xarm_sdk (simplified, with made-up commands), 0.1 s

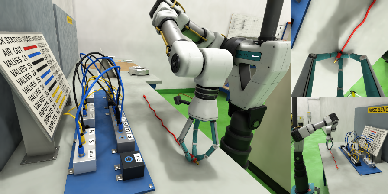R 400 183 11, 0 1 -100, -100 -6 0, 8, tips 0 -14 199, 5 7 197, -5 7 197. Base. Camera 682 523 354, -29 -89 -35, -96 29 6
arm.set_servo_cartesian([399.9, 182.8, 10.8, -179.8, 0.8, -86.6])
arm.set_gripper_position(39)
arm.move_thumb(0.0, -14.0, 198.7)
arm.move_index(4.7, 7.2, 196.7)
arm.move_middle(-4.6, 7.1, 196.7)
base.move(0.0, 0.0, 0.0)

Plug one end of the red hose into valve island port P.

arm.set_servo_cartesian([399.5, 181.8, 11.5, -180.1, 12.1, -86.6])
arm.set_gripper_position(0)
arm.move_thumb(0.0, 2.9, 192.9)
arm.move_index(-2.3, -6.3, 192.3)
arm.move_middle(3.8, -5.0, 191.9)
base.move(0.0, -0.1, 0.0)
